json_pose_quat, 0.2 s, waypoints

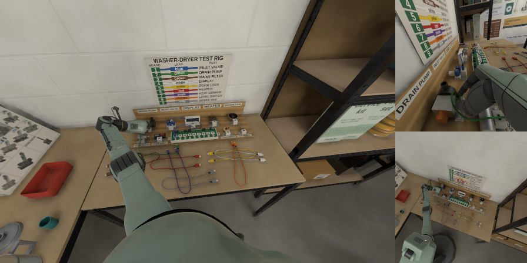R 844 121 890, 64 -21 -74, -35 -94 -4, 2, tips 18 42 148, 21 72 150, 8 54 76, -14 51 68. Base. Head -17 46. Camera 106 -24 1517, 67 -20 -72, -29 -96 0
{"arm": {"position": [0.844, 0.121, 0.890], "rotation": [0.047, 0.917, -0.173, 0.356], "gripper": 0.002, "thumb": [0.018, 0.042, 0.148], "index": [0.021, 0.072, 0.150], "middle": [0.008, 0.054, 0.076], "ring": [-0.014, 0.051, 0.068]}, "base": [0.000, 0.000, 0.000], "head": [-0.296, 0.800]}

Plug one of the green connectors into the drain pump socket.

{"arm": {"position": [0.844, 0.121, 0.887], "rotation": [0.047, 0.918, -0.172, 0.354], "gripper": 0.005, "thumb": [0.018, 0.040, 0.148], "index": [0.021, 0.074, 0.150], "ring": [-0.013, 0.051, 0.068]}, "head": [-0.291, 0.809]}
